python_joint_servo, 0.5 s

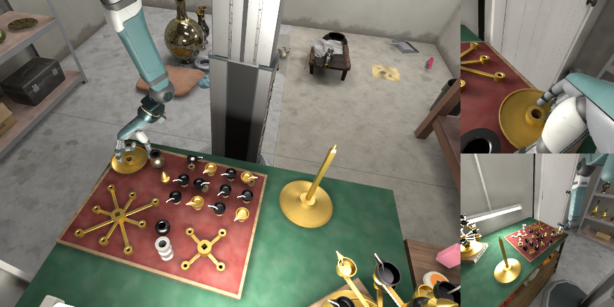R joints 32 107 86 -58 35, 436 -198 27, 37 18 -91, 51 -86 4, 53, tips 13 1 124, 15 94 125, 6 44 74. Torso joints 970. Base. Camera 843 252 700, -61 -19 -77, -33 94 3
arm.servo_j([0.558, 1.862, 1.504, -1.010, 0.607])
arm.gripper.move(0.053)
arm.move_thumb(0.013, 0.001, 0.124)
arm.move_index(0.015, 0.094, 0.125)
arm.move_middle(0.006, 0.044, 0.074)
torso.move(0.970)
base.move(0.000, 0.000, 0.000)

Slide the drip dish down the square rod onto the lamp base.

arm.servo_j([0.563, 1.873, 1.493, -1.019, 0.605])
arm.gripper.move(0.034)
arm.move_thumb(0.015, 0.008, 0.124)
arm.move_index(0.015, 0.085, 0.125)
arm.move_middle(0.006, 0.044, 0.075)
